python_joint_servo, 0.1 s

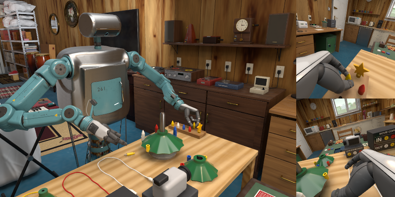R joints 12 58 -25 130 23 -40 101, 477 -186 931, 31 76 -57, 93 -37 0, 44, tips 15 6 125, 15 87 126, 6 44 74. L joints 19 55 -37 117 -2 -51 128, 534 270 862, 56 -53 -64, -69 -72 0, 2, tips 15 -35 124, 16 -60 125, 7 -43 70. Torso joints 286. Base. Camera 1116 -676 1345, -67 68 -29, 72 70 -2
right.servo_j([0.212, 1.009, -0.440, 2.275, 0.397, -0.691, 1.768])
right.gripper.move(0.044)
right.move_thumb(0.015, 0.006, 0.125)
right.move_index(0.015, 0.087, 0.126)
right.move_middle(0.006, 0.044, 0.074)
left.servo_j([0.338, 0.963, -0.653, 2.050, -0.031, -0.885, 2.229])
left.gripper.move(0.002)
left.move_thumb(0.015, -0.035, 0.124)
left.move_index(0.016, -0.060, 0.125)
left.move_middle(0.007, -0.043, 0.070)
torso.move(0.286)
base.move(0.000, 0.000, 0.000)

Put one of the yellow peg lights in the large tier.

right.gripper.move(0.043)
right.move_middle(0.006, 0.044, 0.075)
left.servo_j([0.401, 1.017, -0.674, 2.115, 0.058, -0.910, 2.199])
left.gripper.move(0.000)
left.move_thumb(0.016, -0.046, 0.121)
left.move_index(0.017, -0.050, 0.121)
left.move_middle(0.007, -0.043, 0.067)
